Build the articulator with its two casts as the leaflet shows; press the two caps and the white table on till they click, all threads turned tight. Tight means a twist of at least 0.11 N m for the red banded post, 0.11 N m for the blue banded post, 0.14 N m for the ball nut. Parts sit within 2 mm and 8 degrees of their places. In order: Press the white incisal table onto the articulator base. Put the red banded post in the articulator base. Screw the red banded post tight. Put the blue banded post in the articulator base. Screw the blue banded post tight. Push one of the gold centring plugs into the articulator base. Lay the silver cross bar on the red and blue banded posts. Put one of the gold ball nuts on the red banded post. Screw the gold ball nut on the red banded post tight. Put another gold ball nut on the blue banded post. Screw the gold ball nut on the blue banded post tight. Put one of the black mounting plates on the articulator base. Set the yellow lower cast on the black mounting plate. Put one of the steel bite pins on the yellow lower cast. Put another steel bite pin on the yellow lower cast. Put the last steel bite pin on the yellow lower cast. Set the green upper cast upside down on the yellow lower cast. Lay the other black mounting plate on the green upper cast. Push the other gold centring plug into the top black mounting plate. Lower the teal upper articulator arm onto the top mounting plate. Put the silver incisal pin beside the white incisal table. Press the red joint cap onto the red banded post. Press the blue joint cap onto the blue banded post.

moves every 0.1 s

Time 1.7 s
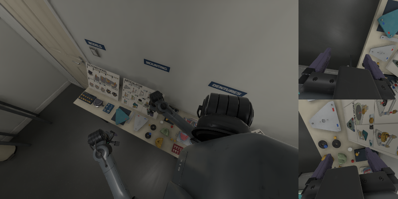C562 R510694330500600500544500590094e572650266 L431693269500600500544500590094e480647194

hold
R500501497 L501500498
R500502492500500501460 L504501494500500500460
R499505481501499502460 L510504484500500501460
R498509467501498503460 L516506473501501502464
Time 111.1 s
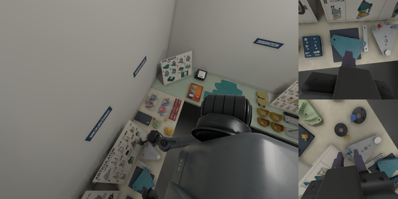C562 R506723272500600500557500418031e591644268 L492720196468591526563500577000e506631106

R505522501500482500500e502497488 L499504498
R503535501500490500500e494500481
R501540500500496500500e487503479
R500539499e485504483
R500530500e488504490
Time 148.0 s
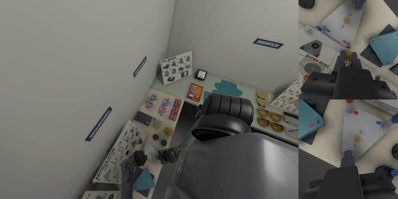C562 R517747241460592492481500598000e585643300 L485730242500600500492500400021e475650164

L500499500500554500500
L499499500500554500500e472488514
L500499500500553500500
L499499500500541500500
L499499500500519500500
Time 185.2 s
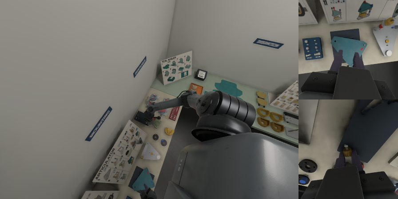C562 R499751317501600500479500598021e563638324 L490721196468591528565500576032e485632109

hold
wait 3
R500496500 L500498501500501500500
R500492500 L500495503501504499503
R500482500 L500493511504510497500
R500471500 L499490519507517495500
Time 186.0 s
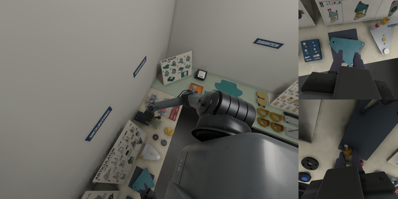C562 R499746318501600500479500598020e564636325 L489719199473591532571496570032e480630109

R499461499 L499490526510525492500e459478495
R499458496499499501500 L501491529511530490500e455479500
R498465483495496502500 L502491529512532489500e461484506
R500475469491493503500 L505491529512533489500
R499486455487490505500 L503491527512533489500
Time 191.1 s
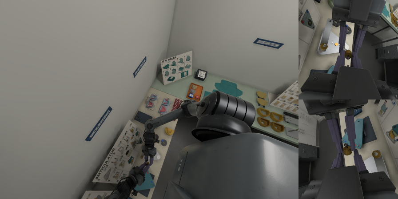C562 R499718233497564424418542539031e564644312 L496715231559563550581457460021e450630133

R506498514504506500469 L501500502499498500500
R510507510508512500500 L500500504497496501500
R514517505512519499500 L501502509493491501500
R515525502516524499500 L501503517489484502500
R517528502518527500500 L500504523485479503500e507511511
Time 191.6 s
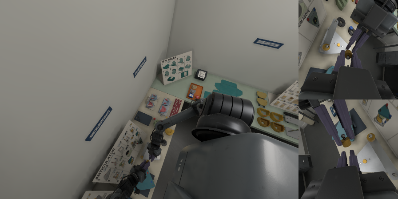C562 R504724238479577440433533566004e582640310 L496716235550570551586455477021e452632134

R519529502519528500500 L500505526482476503500e508514519
R520529503519528499500 L499505527481474504500
R520528503518527499500 L499505526481474504500
R518527502516523499500 L500505526481474504500
R514525502512517499500 L500504526480473504500
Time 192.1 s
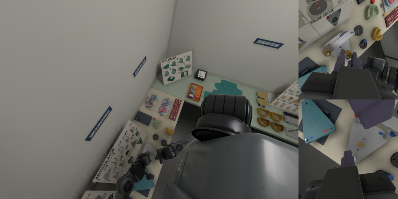C562 R513739240461590483475507597000e598639290 L495718250522589540586462535021e457641150

R508520502508511500500 L500504525480473504500
R504514501 L500504525481474503500
R501510500 L501504524481475503500
R499507501 L501504522481475504500
R499504500 L502505518484479503500
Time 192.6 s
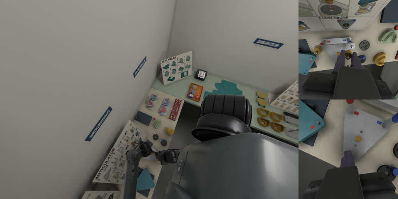C562 R517747240460591493484500599000e597641282 L496721263503599511556489582021e479650177

R500503499 L503507512489486502500
L501507505494492501500
L500504502498497501500
L500502500
L500501500
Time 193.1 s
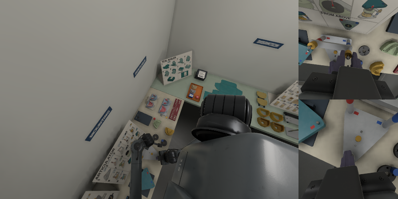C562 R517747240460591493484500599000e597641282 L497724267500600500544500590021e485649186

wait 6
L500500498
hold
hold
hold
L499500500
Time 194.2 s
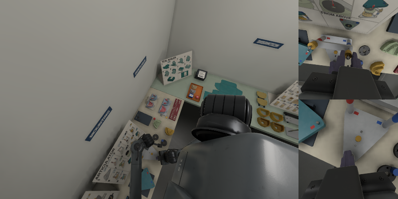C562 R517747240460591493484500599000e597641282 L497724266500600501544499590021e485649186

hold
L498501501
L498502501500500499500
L498503501
L499504501
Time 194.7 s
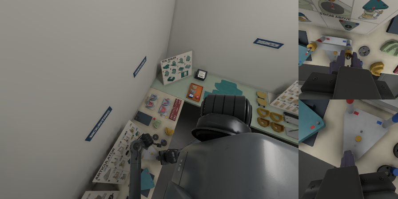C562 R517747240460591493484500599000e597641282 L496725267501600501544499590021e484649187

L500505500
L500505499
L500505499
L500504500
L500503500
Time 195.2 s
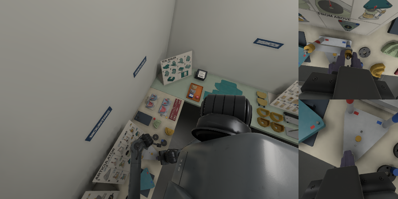C562 R517747240460591493484500599000e597641282 L496727267501600501544499590021e483648187

hold
hold
L500501499500523500500e486494508
L500501499501546500500
L500501500500553500500
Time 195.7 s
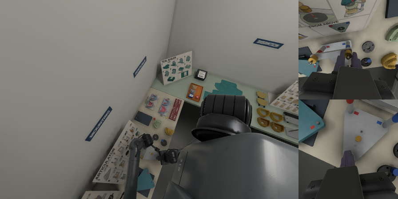C562 R517747240460591493484500599000e597641282 L496728267501600501578499562021e478646190

L500501500500554500500
L500501499501555500500e476484517
L500501499501555501500
L500501500500554501500
L499501500500554501500
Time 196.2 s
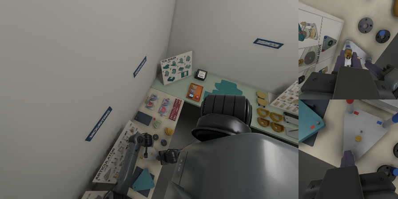C562 R517747240460591493484500599000e597641282 L496728267501600500593499464021e466638200

L499501499501554501500
L499501500501554501500
L499501500501554501500e488481518
L499501500501554501500
L499501500501554501500
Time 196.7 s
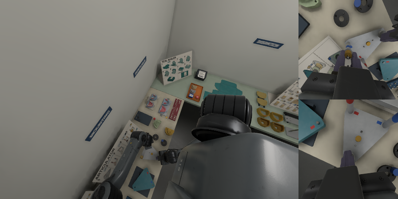C562 R517747240460591493484500599000e597641282 L496728267502600500516500401021e459628209

L500501500501554501500
L499501500501554501500
L499501500501554500500e496490508
L499501500501554500500e498498501
L499501500502554501500e499501498
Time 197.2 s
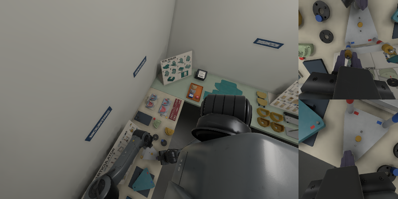C562 R516747241460591493485500599000e596641283 L495727268501600500422501437021e456621216

L500501500502554500500e499499499
L500500500501554500500e499498500
L500500500501554500500e500500500
L499500500501554500500e499501499
L500500500501554500500e500501499
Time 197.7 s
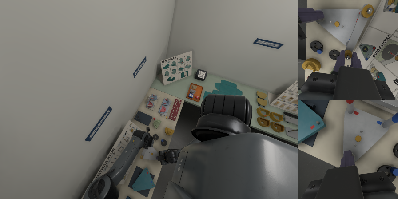C562 R517747240460591493484500599000e597641282 L496728267501600501406501535021e457621215

L500500500501550501500e500502498
L500500500500531501500
L499500500500511500500
Le500502497
hold
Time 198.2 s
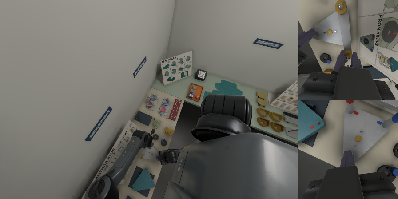C562 R517747240460591493484500599000e597641282 L496728267501600501426501567021e457622214

hold
L500500500500500500510
hold
hold
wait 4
L500501499
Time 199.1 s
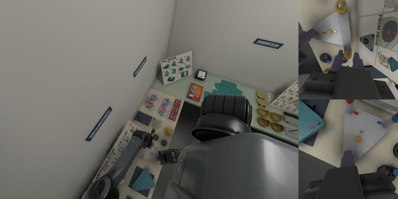C562 R517747240460591493484500599000e597641282 L496728267501600501426501567031e457622214

L500502499
L500504499
L500505500
L500504500
L500502500500496500500
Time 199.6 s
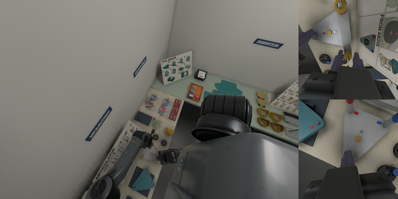C562 R517747240460591493484500599000e597641282 L496730267501600500426501567031e458623214

L500501500500477500500
L499501500500457500500
L499501499500449500500
L500500499499447500500
L500500499499447500500
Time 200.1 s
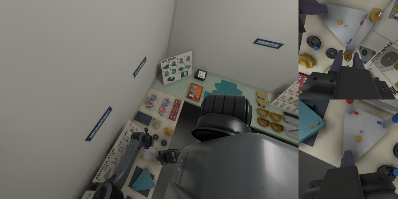C562 R517747240460591493484500599000e597641282 L496730267501600501400501498031e461630208

L500500499500447500500
L499501499500447500500
L500501500500447500500
L500500500499447500500
L500500500499448499500
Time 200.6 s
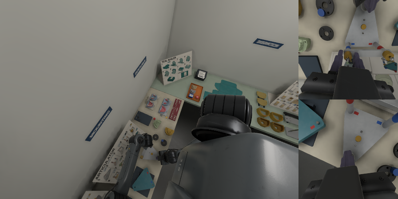C562 R517747240460591493484500599000e597641282 L496730267501600501450501413031e468639199

L500500500500448500500
L500500499500447500500e521517480
L500501499500447500500
L500501500499447500500
L500500500499447500500
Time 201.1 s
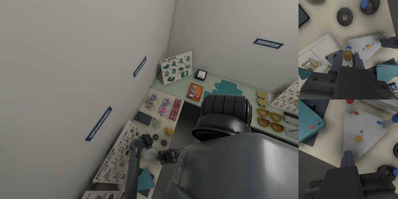C562 R517747240460591493484500599000e597641282 L496730267501600500548500412031e479647190

L500500500500448500500
L500500499500448500500
L500500500500448500500
L500500500500448500500
L500500500499448500500
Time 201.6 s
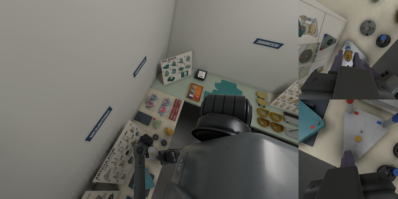C562 R517747240460591493484500599000e597641282 L496730267502600501600498495031e491651182

L500500500499448500500
L500500500500448501500
L500500499500447501500
L500500500500451500500
L500500500500471500500
